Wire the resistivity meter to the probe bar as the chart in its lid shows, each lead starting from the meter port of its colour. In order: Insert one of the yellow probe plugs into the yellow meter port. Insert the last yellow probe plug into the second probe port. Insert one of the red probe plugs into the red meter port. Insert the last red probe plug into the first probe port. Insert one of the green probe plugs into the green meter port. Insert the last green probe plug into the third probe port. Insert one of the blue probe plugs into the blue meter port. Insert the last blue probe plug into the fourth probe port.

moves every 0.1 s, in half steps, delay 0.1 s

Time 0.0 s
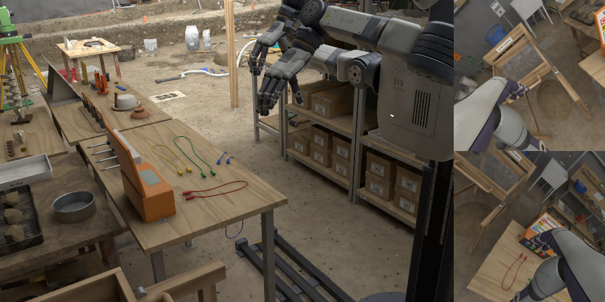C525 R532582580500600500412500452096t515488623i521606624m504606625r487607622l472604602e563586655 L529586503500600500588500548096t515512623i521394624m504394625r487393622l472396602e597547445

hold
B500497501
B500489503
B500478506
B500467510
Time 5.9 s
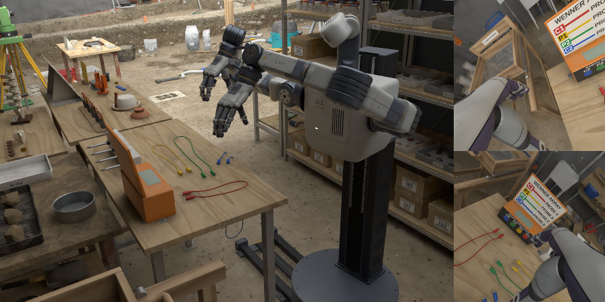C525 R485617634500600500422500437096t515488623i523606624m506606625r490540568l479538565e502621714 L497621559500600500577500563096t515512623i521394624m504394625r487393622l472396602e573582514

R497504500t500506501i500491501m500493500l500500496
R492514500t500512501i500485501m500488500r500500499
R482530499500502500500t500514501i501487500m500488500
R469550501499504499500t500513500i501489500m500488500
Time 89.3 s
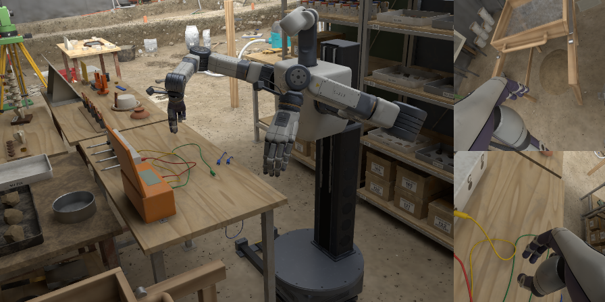C525 R433664671500597474480525595025t515527625i524567625m506567625r490540566l479540559e462605737 L525629516501599516547485587096t515512623i521394624m504394625r487393622l472396602e613612524

hold
hold
hold
hold
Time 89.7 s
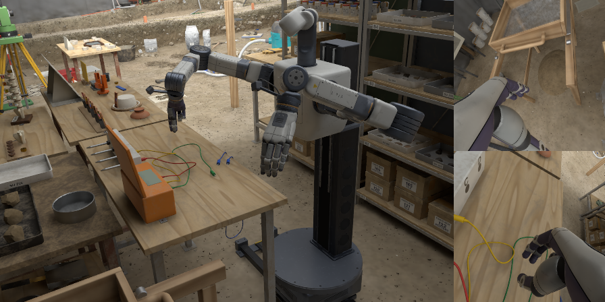C525 R434663670499597475480525595025t515527625i524567625m506567625r490540566l479540559e462605736 L525630515501599517547485587096t515512623i521394624m504394625r487393622l472396602e613612524

hold
hold
hold
R507502493501492501500
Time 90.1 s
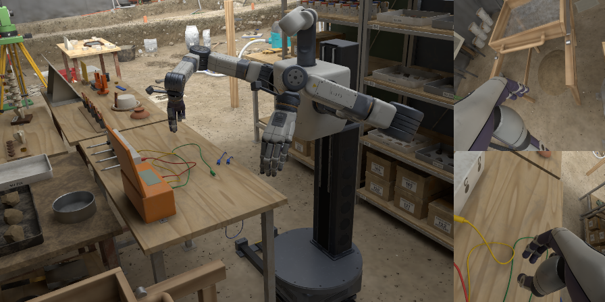C525 R434663671500597475480525595025t515527625i524567625m506567625r490540566l479540559e462605736 L525630516501599516547485587096t515512623i521394624m504394625r487393622l472396602e613612524

R512506487503484500500
R522510477503474500500
R529514469504464501500
R534516464506458503500
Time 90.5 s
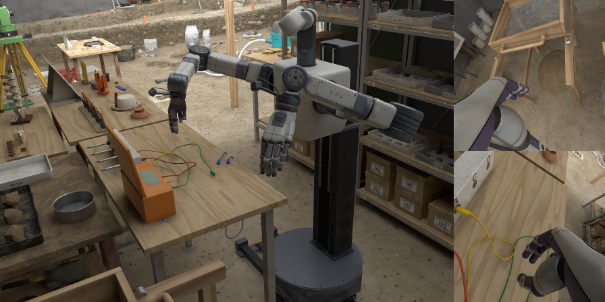C525 R437665667503597477466523591025t515527625i524567625m506567625r490540566l479540559e461605734 L525630516501599516547485587096t515512623i521394624m504394625r487393622l472396602e613612524

R540518461506452503500
R541520459504450504500
R541520456504450507500e492496473
R541518456504452507500e493490469
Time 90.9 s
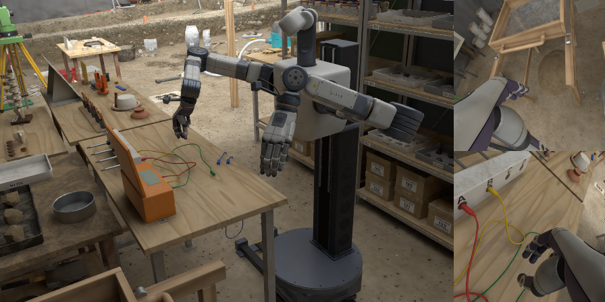C525 R446669659507598483436518575025t515527625i524567625m506567625r490540566l479540559e459605728 L525630516501599516547485587096t515512623i521394624m504394625r487393622l472396602e613612524

R543518458504452504500
R543518458503450506500
R541518459503450506500
R541520459503452506500
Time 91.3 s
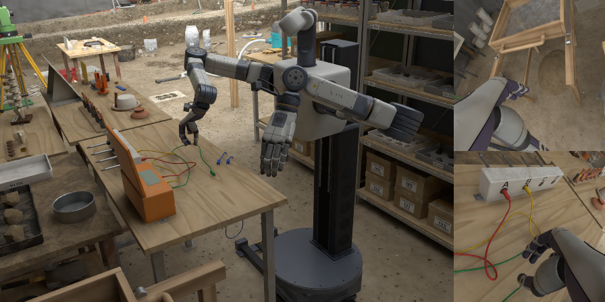C525 R455673650508599489412512546025t515527625i524567625m506567625r490540566l479540559e458604722 L525630515501599516547485587096t515512623i521394624m504394625r487393622l472396602e613612524

R541520459502452507500
R544522459500450506500e495500470
R544522459500450506500e496500469
R543524461499452507500e495506470
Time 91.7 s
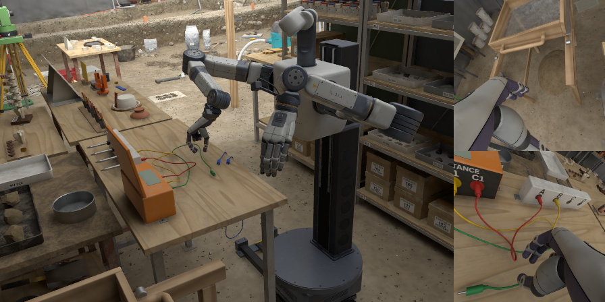C525 R464677641507600493401507511025t515527625i524567625m506567625r490540566l479540559e457605715 L525630516501599516548485587096t515512623i521394624m504394625r487393622l472396602e613612524

R543528461499452507500e495512470
R539526462497454506500e496510475
R536524465497458506500
R526518475499470504500
